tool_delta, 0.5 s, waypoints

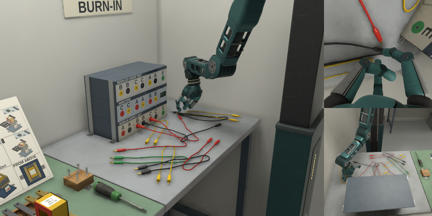R 106 553 1531, -32 89 32, -64 -45 63, 29, tips 0 29 106, 17 10 152, -17 10 152. Base. Camera 1441, 0 34 94, 100 1 0

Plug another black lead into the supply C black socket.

R502480518499504494501t500500500i500500500m500500500 B500500500
